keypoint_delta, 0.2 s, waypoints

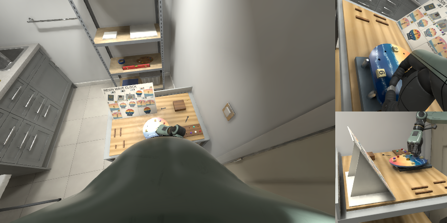R -43 910 328, 0 100 0, -84 0 54, 2, tips 23 40 127, 25 69 130, 8 54 76, -13 52 67. Base. Camera 968, 0 85 53, 100 0 0

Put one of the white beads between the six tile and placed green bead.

R500502500496500502504500497t501507498i501492496m500500500r500500500 B500500500
